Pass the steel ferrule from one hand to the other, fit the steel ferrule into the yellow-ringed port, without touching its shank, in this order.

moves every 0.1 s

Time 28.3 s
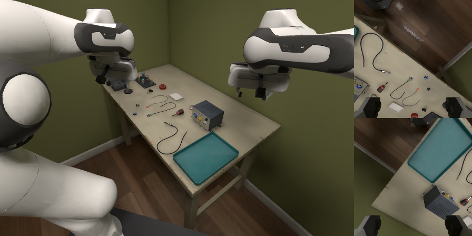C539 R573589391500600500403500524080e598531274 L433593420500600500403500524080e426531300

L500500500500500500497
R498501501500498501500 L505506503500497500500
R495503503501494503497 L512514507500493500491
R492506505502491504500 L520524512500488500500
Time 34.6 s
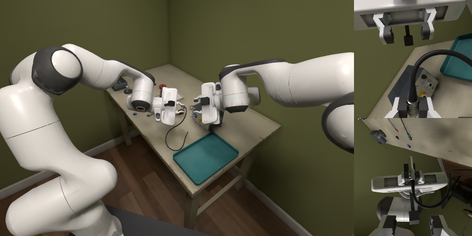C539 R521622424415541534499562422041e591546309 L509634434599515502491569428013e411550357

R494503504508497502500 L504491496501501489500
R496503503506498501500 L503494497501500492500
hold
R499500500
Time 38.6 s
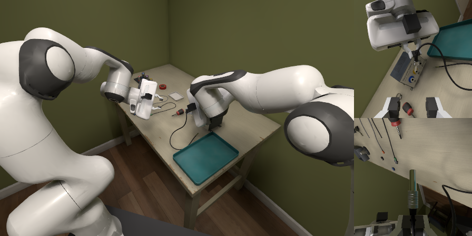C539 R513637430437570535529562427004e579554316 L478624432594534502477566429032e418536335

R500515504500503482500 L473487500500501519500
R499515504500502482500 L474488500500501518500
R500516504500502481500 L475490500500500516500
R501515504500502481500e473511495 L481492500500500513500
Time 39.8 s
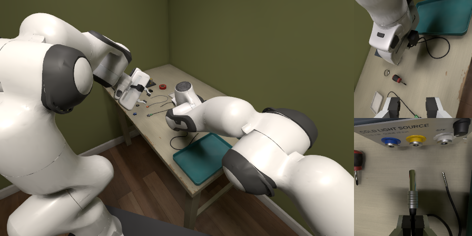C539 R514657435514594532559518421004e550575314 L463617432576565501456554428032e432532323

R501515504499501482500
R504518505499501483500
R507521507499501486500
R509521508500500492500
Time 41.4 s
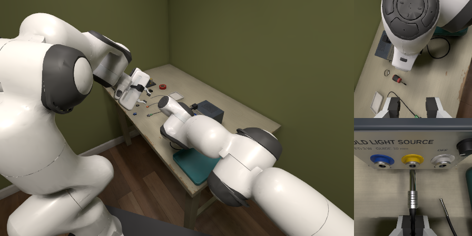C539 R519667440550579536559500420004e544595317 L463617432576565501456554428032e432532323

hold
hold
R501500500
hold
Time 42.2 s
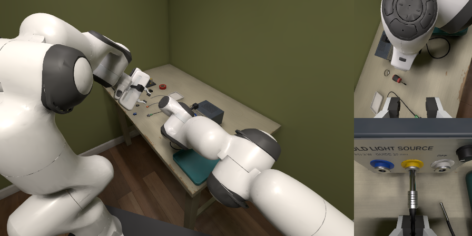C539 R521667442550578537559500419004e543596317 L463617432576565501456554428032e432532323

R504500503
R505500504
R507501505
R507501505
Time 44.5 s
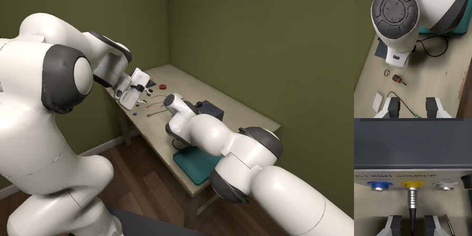C539 R527667446550578537559500420027e546596320 L463617432576565501456554428032e432532323

R500500500499500501500
R503502502498500503500
R507504505496500505500
R509505506495500506500
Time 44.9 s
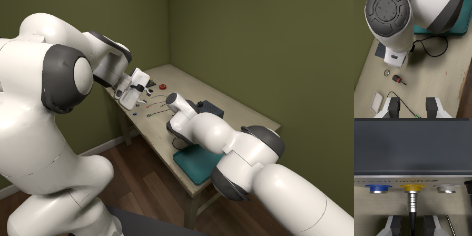C539 R528668447547582534559500420027e548596322 L463617432576565501456554428032e432532323

R508504506496499506500
R506503505497499505500
R504502504498500504500
hold
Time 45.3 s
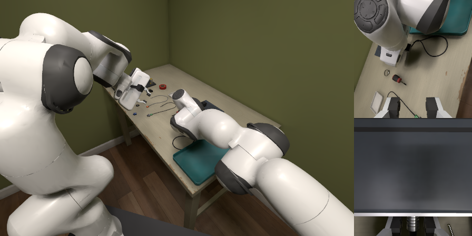C539 R531670449540586530560500420027e552596325 L463617432576565501456554428032e432532323

R500500500
hold
R501500500500500500473
hold
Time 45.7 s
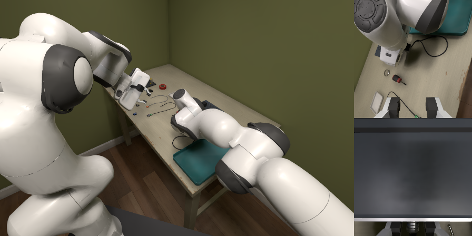C539 R531670449540587530560500420027e552596325 L463617432576565501456554428032e432532323

hold
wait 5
R502500501
R503500502
hold
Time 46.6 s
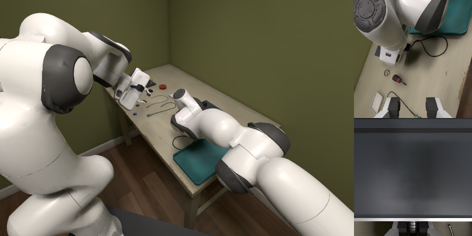C539 R531670449540587530560500420013e552596325 L463617432576565501456554428032e432532323

hold
R501500501
R499500499
hold
hold
R499500499500500500523
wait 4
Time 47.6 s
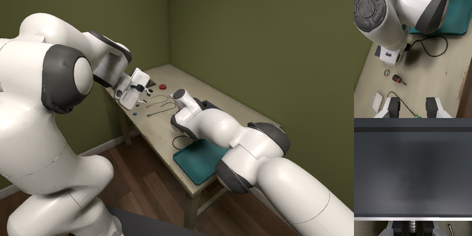C539 R531670449540587530560500420023e552596325 L463617432576565501456554428032e432532323

hold
R497494498
R491483493
R484471489
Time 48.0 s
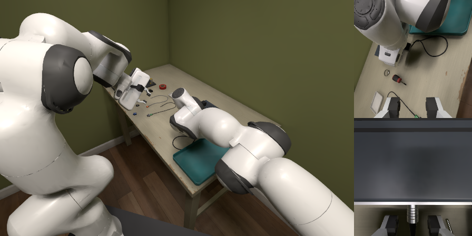C539 R529666447540587530560501420036e551593323 L463617432576565501456554428032e432532323

R480465486
R481463485
R482462486e494484487
R484467488
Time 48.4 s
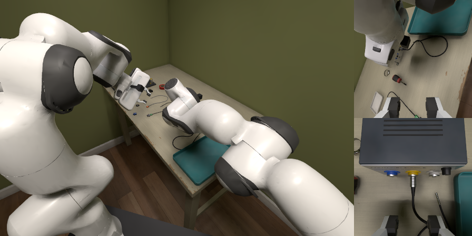C539 R520650441539587531560501420036e548584318 L463617432576565501456554428032e432532323

R487475491
R493484494
R497493498
hold
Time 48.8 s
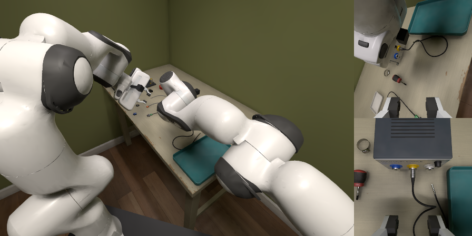C539 R517642438540587530560501420036e548581315 L463617432576565501456554428032e432532323

hold
hold
hold
hold
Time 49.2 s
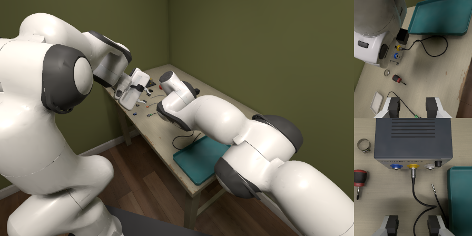C539 R517642439540587530560500420036e548581315 L463617432576565501456554428032e432532323

hold
hold
hold
hold
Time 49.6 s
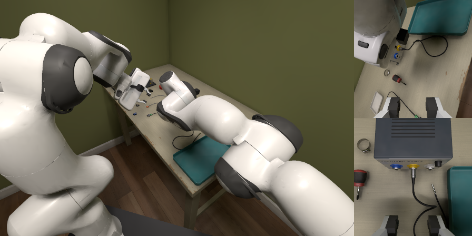C539 R517642439540587530560500420036e548581315 L463617432576565501456554428032e432532323

done
